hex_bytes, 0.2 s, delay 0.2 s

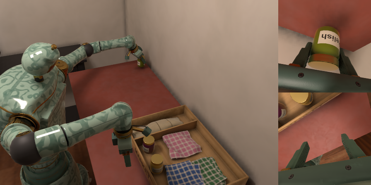R -50 722 563, 7 100 -2, 9 -2 -100, 74. L 15 837 1524, 43 86 28, -55 0 84, 56. Base. Camera 906, 0 60 80, 100 1 0

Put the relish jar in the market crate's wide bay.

80080080080080080053682D6D86BE84A80387E912800800800
